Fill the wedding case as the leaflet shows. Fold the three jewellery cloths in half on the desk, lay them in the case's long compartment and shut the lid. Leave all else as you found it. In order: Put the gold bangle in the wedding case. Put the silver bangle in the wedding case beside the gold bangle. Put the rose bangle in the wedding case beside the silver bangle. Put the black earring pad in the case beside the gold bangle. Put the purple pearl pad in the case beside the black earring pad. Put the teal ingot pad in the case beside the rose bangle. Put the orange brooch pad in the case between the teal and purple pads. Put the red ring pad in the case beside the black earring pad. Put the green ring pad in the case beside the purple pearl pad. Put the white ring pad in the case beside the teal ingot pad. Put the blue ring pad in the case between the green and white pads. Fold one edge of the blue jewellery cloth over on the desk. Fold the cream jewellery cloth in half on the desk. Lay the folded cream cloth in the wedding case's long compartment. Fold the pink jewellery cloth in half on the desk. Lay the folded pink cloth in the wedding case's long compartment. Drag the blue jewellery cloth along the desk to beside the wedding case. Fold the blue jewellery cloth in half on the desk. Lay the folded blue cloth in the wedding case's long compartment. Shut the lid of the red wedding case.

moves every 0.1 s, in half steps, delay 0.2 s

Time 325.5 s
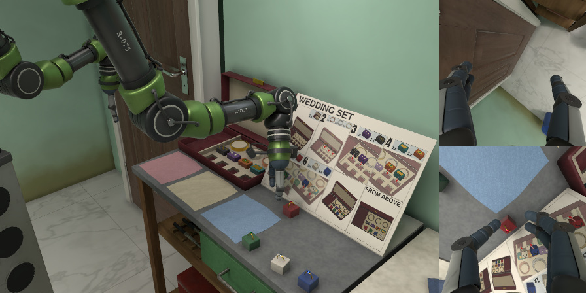C529 R535660479501600506507494600040t500471645i512528647m488528647e465587446 L411641597524588541455548425126t500575645i512426647m488426647e361587513

R528506482504546499500
R523506486502546499500
R516510492501546502500
R510512497499546502500
R504514499499546502500
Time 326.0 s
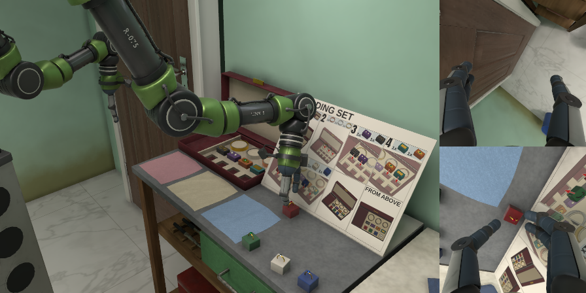C529 R542662475504600508541492591040t500471645i512528647m488528647e473584447 L411641597524588541455548425126t500575645i512426647m488426647e361587513

R500514500498544501500
R500512500498540501500
R498510501499534502500
R500508500499530502500
R500508500500524500500
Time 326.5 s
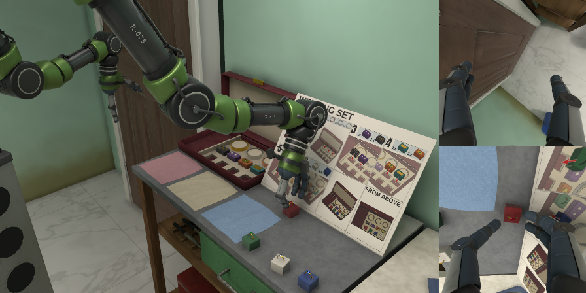C529 R543666475505600505569493572040t500471645i512528647m488528647e479581449 L411641597524588541455548425126t500575645i512426647m488426647e361587513

R498506501500520500500
R498504501500514500500
R498500501500510500500
hold
hold
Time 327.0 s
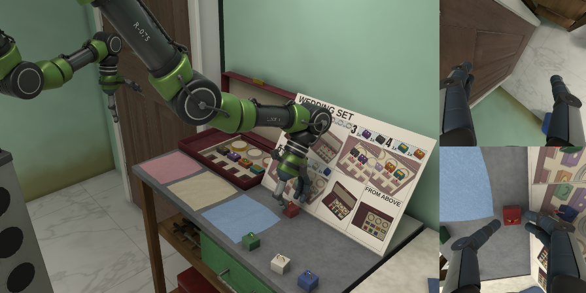C529 R544668475504600503582495558040t500471645i512528647m488528647e482579449 L411641597524588541455548425126t500575645i512426647m488426647e361587513

R498498499
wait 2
R498500499
R498504499499500502500
R498508501
R498514501497500505500
R498518501497500505500
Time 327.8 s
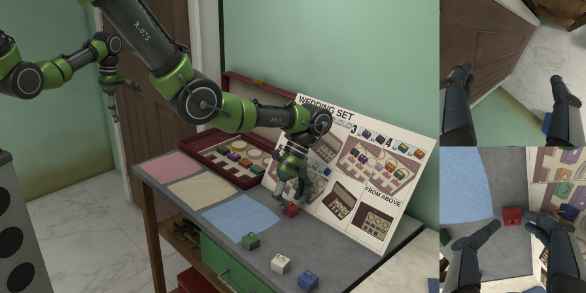C529 R544668475504600503583495556040t500471645i512528647m488528647e483579449 L411641597524588541455548425126t500575645i512426647m488426647e361587513

R500516500497500505500
R498512501497500505500
R498506501
R496502499
hold
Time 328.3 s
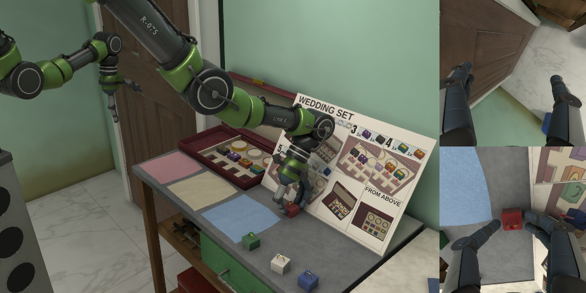C529 R544672475500600501583499556040t500471645i512528647m488528647e489574453 L411641597524588541455548425126t500575645i512426647m488426647e361587513

hold
hold
hold
Rt500505500i500494500m500494500
hold
Rt500505500i500494500m500494500
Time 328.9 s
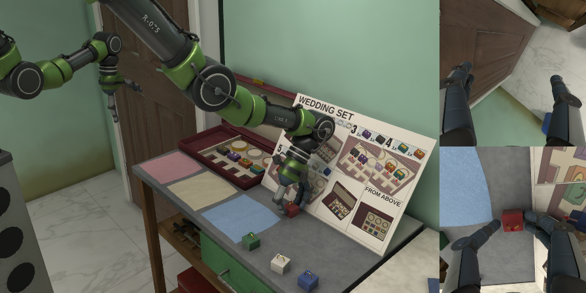C529 R544673475500600500583500556040t500471645i512528647m488528647e490574453 L411641597524588541455548425126t500575645i512426647m488426647e361587513

Rt500502500i500494499m500494499
Rt500503499i500497499m500497499
Rt500508498i500495498m500494498
Rt500512496i500493497m500492497
hold
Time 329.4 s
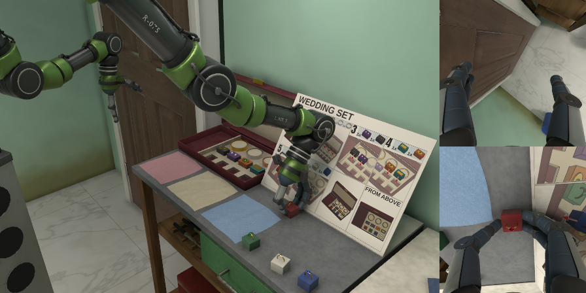C529 R544673475500600500583500556031t500474646i512522647m488522647e490574453 L411641597524588541455548425126t500575645i512426647m488426647e361587513

Rt500511497i500491498m500491498
Rm500491497
hold
hold
R498494499
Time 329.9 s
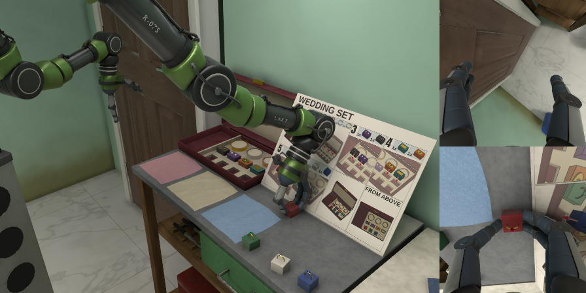C529 R544673475500600500583500556029t500476645i512522647m488522647e490574453 L411641597524588541455548425126t500575645i512426647m488426647e361587513

R498488499501500498500
R498480499503500495500
R496474499503498495500
R494474500503492495500
R492480500501484498500
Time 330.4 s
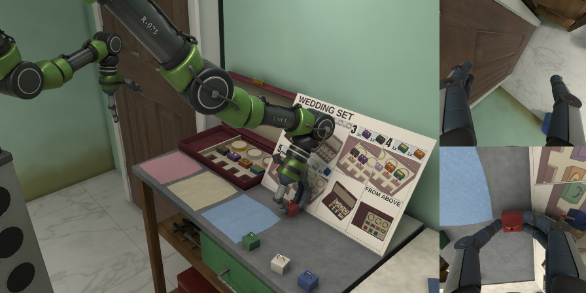C529 R544671475501600501583499556029t500476645i512522647m488522646e488576452 L411641597524588541455548425126t500575645i512426647m488426647e361587513

R487486499501476498500
R486488502502470499500
R482490501501464498500
R482490503499460498500
R478490504499456498500
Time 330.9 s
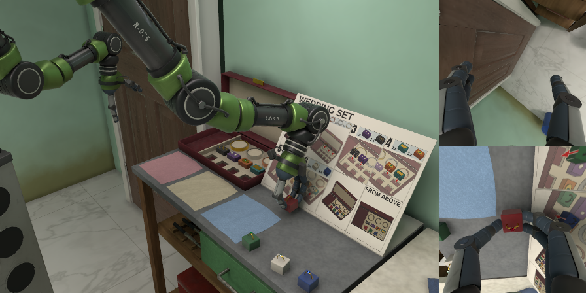C529 R542668475503600503577496564029t500476645i512522647m488522646e481580450 L411641597524588541455548425126t500575645i512426647m488426647e361587513

R479490506500454500500
R473490509500454500500
R471490514500454500500
R469488516499454498500
R468490519498454501500
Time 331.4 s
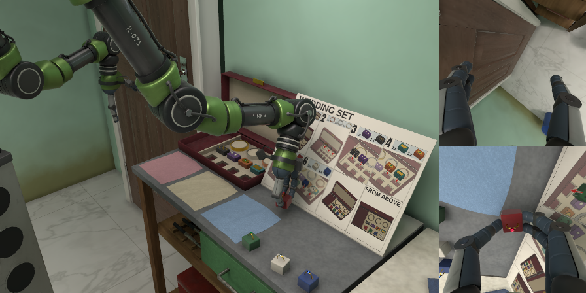C529 R538666477502600504549495587029t500476645i512522647m488522646e473584449 L411641597524588541455548425126t500575645i512426647m488426647e361587513

R468488521498456501500
R468490521498456501500
R468488521500454500500
R467488523500454500500
R464486536498454499500
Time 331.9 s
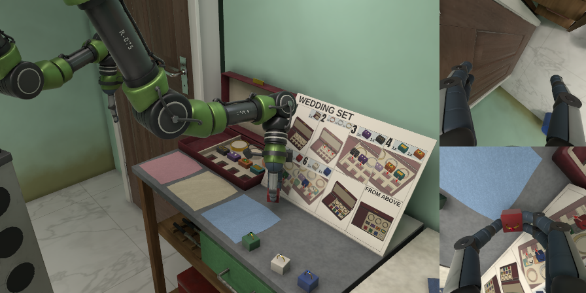C529 R531663481501600504516496599029t500476645i512522647m488522646e465587448 L411641597524588541455548425126t500575645i512426647m488426647e361587513

R457484548498454499500
R452480562496454499500
R448478569496456499500
R447478576498458499500
R446480580498464501500
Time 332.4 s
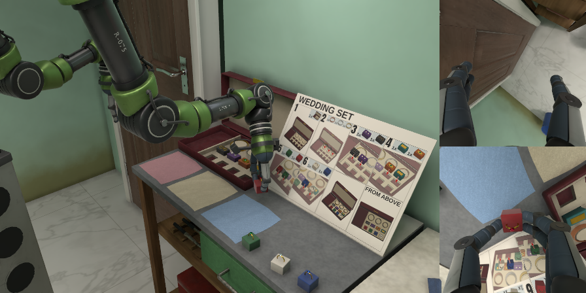C529 R523660490500600502481498598029t500476645i512522647m488522646e458588447 L411641597524588541455548425126t500575645i512426647m488426647e361587513

R447486584500472500500
R447490588500480500500
R445496591500486500500
R446494595500486500500
R446494595500488500500
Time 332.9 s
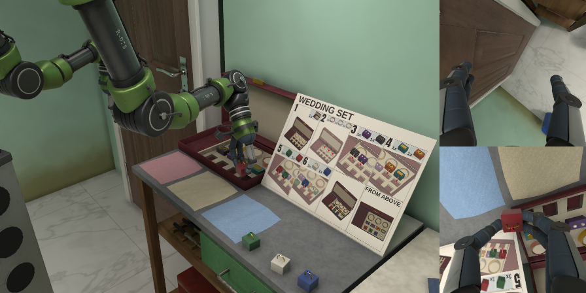C529 R513657506500600500457500590029t500476645i512522647m488522646e456588453 L411641597524588541455548425126t500575645i512426647m488426647e361587513

R448494592502488501500
R447494590502488501500
R448496588502488501500
R451496583500488500500
R457496573500490500500
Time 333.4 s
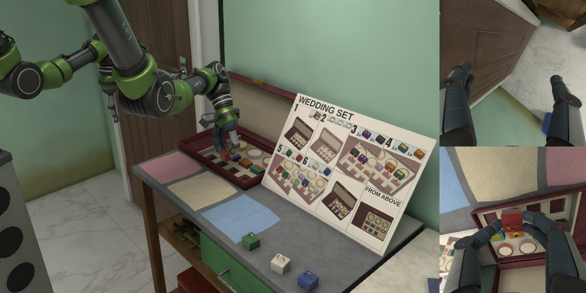C529 R500656529500600500448500585029t500476645i512522647m488522646e456583467 L411641597524588541455548425126t500575645i512426647m488426647e361587513

R463494563500490500500
R468494554502492501500
R474496542502494501500
R479496532502496499500
R485496522500496500500
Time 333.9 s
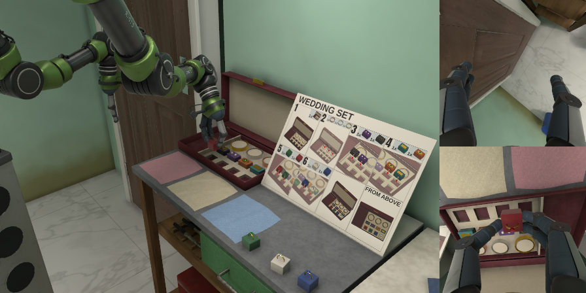C529 R491656546500600499441501581029t500476645i512522647m488522646e455575481 L411641597525588541455548425126t500575645i512426647m488426647e361587513

R491498513
R496498507
hold
hold
hold
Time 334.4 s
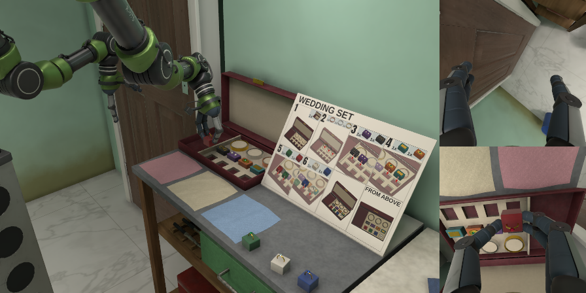C529 R488655551500600500439500579029t500476645i512522647m488522646e455572486 L411641597525588541455548425126t500575645i512426647m488426647e361587513

hold
hold
R501498496
hold
R501498496
hold
Rt500511497i500491497m500492498
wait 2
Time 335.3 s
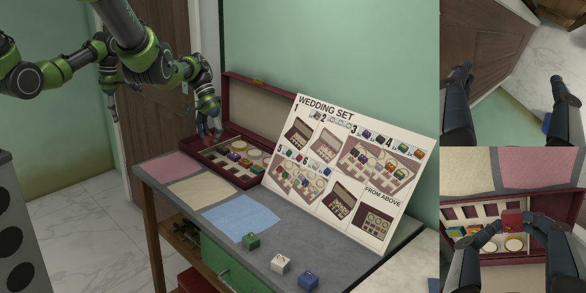C529 R488655551500600500439500579029t500476645i512522647m488522646e455572486 L411641597525588541455548425126t500575645i512426647m488426647e361587513

R499502496 L499504498
R499516496e501514504 L499516498e503516503
R499534498e501532504 L499534498e503534503
R499550498e502546506 L499548498e503550503
R499552498e502548506 L499554498e503552503
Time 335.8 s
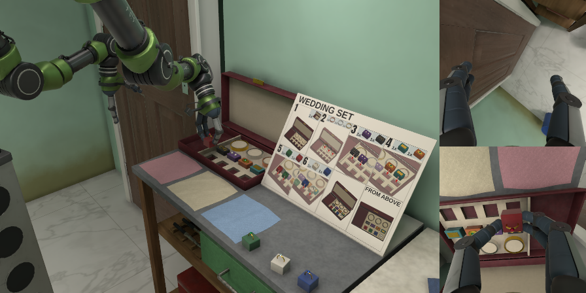C529 R488657551500600500439500579029t500476645i512522646m488522647e455572486 L411643597525588541455548425126t500575645i512426647m488426647e361587513

R499548498e501548504 L499548498e503550503
R499534498e501540502 L499534498e503540503
hold
hold
hold
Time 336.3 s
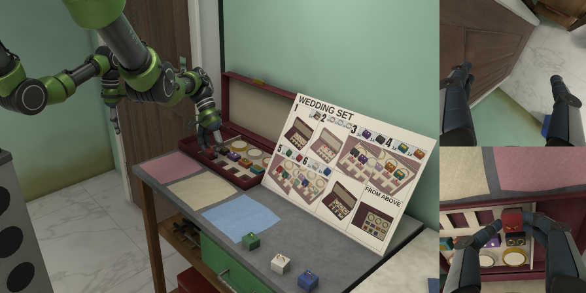C529 R488668551500600500439500579029t500476645i512522646m488522647e455583486 L411653597525588541455548425126t500575645i512426647m488426647e361598513

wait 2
L499500498
R500498500
R500498500
R500498500
hold
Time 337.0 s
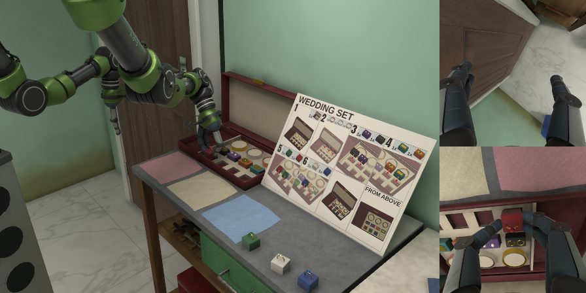C529 R488668551500600500439500579029t500476645i512522646m488522647e455584486 L411653597525588541455548425126t500575645i512426647m488426647e361599513

R499500498
R499504498
R499506498
R499506498
R499506498
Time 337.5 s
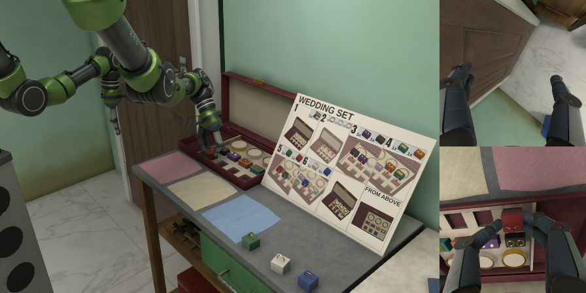C529 R488669552500600500439500579029t500476645i512522646m488522647e455583487 L411653597525588541455548425126t500575645i512426647m488426647e361599513

R499506498
hold
hold
R499498498
R499498496
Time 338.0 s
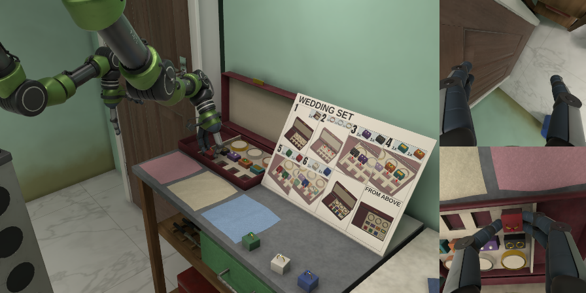C529 R488670552500600500439500579029t500476645i512522646m488522647e455582488 L411653597525588541455548425126t500575645i512426647m488426647e361599513

hold
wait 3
Rt500509498i500493498m500493499
R499498496t500503499i500497499m500497499
Rt500499500i500501500m500501500
Rt500498500i500502500m500502500
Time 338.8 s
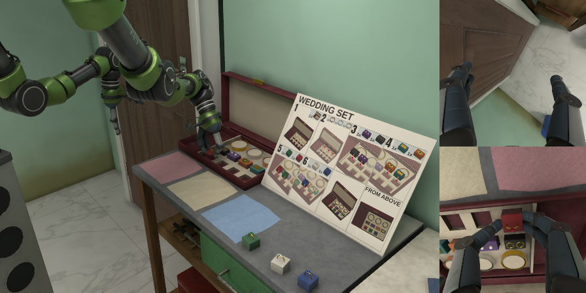C529 R488670552500600500439500579029t500476645i512522646m488522647e455583488 L411653597525588541455548425126t500575645i512426647m488426647e361599513

Rt500498500i500502500m500502500
R499500496
hold
Rt500501500m500502500
Ri500502500
hold
R499498496
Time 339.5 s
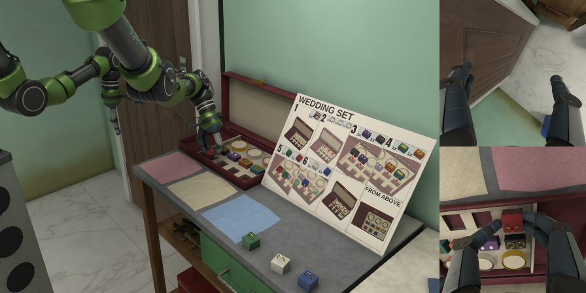C529 R488670552500600500439500579033t500474645i512524646m488524646e455583487 L411653597525588541455548425126t500575645i512426647m488426647e361599513

R498496499m500502501
R498492499i500502501m500502501
R498488501
R498484499
R499482498m500501500
R499482498t500499500
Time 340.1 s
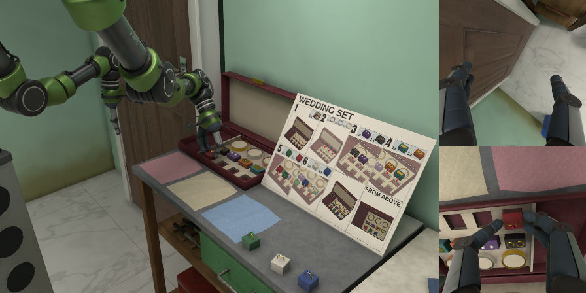C529 R488669552500600500439500579035t500474645i512526647m488526647e455583487 L411653597525588541455548425126t500575645i512426647m488426647e361599513

R499484498
R499488498
R499492496
hold
hold
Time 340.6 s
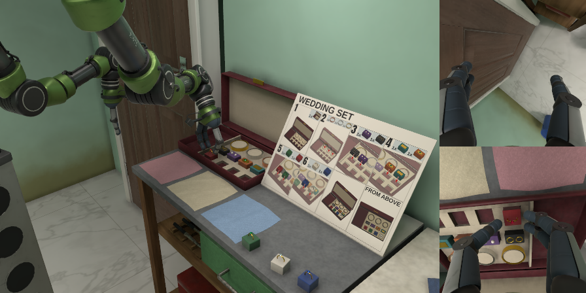C529 R488665552500600500439500579036t500473645i512526647m488526647e455584486 L411653597525588541455548425126t500575645i512426647m488426647e361599513

hold
R499494496t500497500i500502499m500502499
R497488495
R494478493i500502500m500502500
R491470490
R494466477
R498468461
